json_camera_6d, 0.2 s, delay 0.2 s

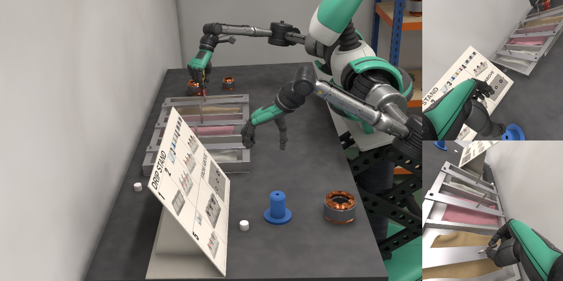R -29 -212 1966, 6 88 46, -57 41 -71, 0, tips 16 39 123, 16 56 125, 7 45 63, -10 43 56, -22 42 51. L 150 7 1361, 7 88 47, 90 14 -40, 71, tips 15 -4 125, 21 -90 126, 4 -90 126, -13 -90 122, -27 -92 108. Base. Camera 845, -7 -88 -46
{"right": {"position": [-0.029, -0.212, 1.966], "rotation": [0.823, 0.216, -0.526, -0.565, 0.414, -0.713], "gripper": 0.000, "thumb": [0.016, 0.039, 0.123], "index": [0.016, 0.056, 0.125], "middle": [0.007, 0.045, 0.063], "ring": [-0.010, 0.043, 0.056], "little": [-0.022, 0.042, 0.051]}, "left": {"position": [0.150, 0.007, 1.361], "rotation": [0.424, -0.450, 0.786, 0.903, 0.143, -0.405], "gripper": 0.071, "thumb": [0.015, -0.004, 0.125], "index": [0.021, -0.090, 0.126], "middle": [0.004, -0.090, 0.126], "ring": [-0.013, -0.090, 0.122], "little": [-0.027, -0.092, 0.108]}, "base": [0.000, 0.000, 0.000]}

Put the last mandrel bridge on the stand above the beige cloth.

{"right": {"position": [-0.028, -0.207, 1.970], "rotation": [0.822, 0.216, -0.526, -0.565, 0.415, -0.713], "gripper": 0.000, "thumb": [0.017, 0.047, 0.120], "index": [0.018, 0.047, 0.121], "middle": [0.007, 0.045, 0.063], "ring": [-0.010, 0.044, 0.056], "little": [-0.022, 0.042, 0.051]}, "left": {"position": [0.150, 0.007, 1.361], "rotation": [0.424, -0.450, 0.786, 0.903, 0.143, -0.405], "gripper": 0.070, "thumb": [0.015, -0.004, 0.125], "index": [0.021, -0.090, 0.126], "middle": [0.004, -0.090, 0.126], "ring": [-0.013, -0.090, 0.122], "little": [-0.027, -0.091, 0.109]}, "base": [0.000, 0.000, 0.000]}
